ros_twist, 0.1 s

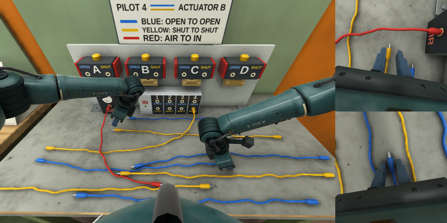R 359 -222 16, -1 -50 -87, -100 1 0, 23. L 524 223 65, 4 52 -85, 99 -10 -1, 23. Base. Head 0 42. Camera 113 0 492, 74 0 -67, 0 -100 0

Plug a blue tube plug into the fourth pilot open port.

right_twist: {linear: {x: 0.001, y: 0.000, z: -0.003}, angular: {x: 0.00, y: 0.00, z: 0.00}}
right_gripper: {position: 0.000}
left_twist: {linear: {x: 0.000, y: 0.000, z: 0.000}, angular: {x: 0.00, y: 0.00, z: 0.00}}
left_gripper: {position: 0.023}
cmd_vel: {linear: {x: 0.000, y: 0.000}, angular: {z: 0.00}}
head: {pan: 0.00, tilt: 0.00}
